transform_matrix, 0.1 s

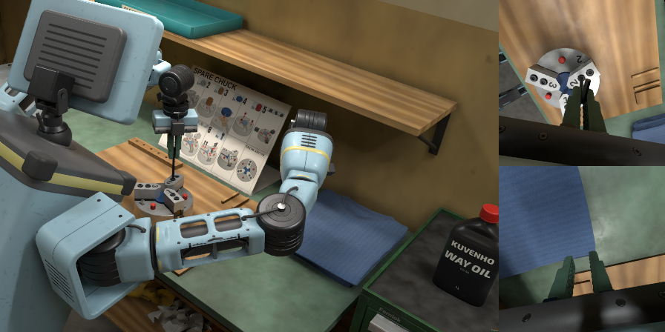R 600 -322 162, 0 -1 -100, -100 -1 0, 22. L 479 8 188, 0 0 -100, 85 -52 0, 6. Base. Camera -377 -901 893, 69 52 -50, 65 -75 11
right matrix: 0.005 -1.000 -0.003 0.600 -1.000 -0.005 -0.006 -0.322 0.006 0.003 -1.000 0.162; gripper: 0.022
left matrix: 0.519 0.855 0.003 0.479 0.855 -0.519 -0.003 0.008 0.000 0.004 -1.000 0.188; gripper: 0.006
base: 0.000 0.000 0.000

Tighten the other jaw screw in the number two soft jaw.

right matrix: 0.005 -1.000 -0.003 0.600 -1.000 -0.005 -0.006 -0.321 0.006 0.003 -1.000 0.162
left matrix: 0.569 0.822 -0.009 0.479 0.822 -0.569 0.000 0.008 -0.005 -0.007 -1.000 0.187; gripper: 0.000
